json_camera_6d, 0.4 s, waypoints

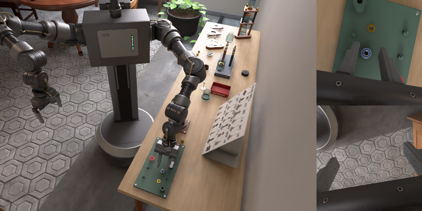R -523 34 1081, -3 71 70, -41 63 -66, 110. L 23 299 1090, -20 94 28, -93 -27 23, 34. Base. Camera 1764, 3 -71 -70
{"right": {"position": [-0.523, 0.034, 1.081], "rotation": [0.912, 0.309, -0.272, -0.410, 0.632, -0.658], "gripper": 0.110}, "left": {"position": [0.023, 0.299, 1.090], "rotation": [-0.293, 0.211, -0.932, -0.934, -0.272, 0.232], "gripper": 0.034}, "base": [0.000, 0.000, 0.000]}

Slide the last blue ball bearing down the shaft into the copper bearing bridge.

{"right": {"position": [-0.523, 0.034, 1.081], "rotation": [0.912, 0.309, -0.272, -0.410, 0.632, -0.658], "gripper": 0.110}, "left": {"position": [0.022, 0.328, 1.118], "rotation": [-0.292, 0.207, -0.934, -0.934, -0.273, 0.231], "gripper": 0.034}, "base": [0.000, 0.000, 0.000]}
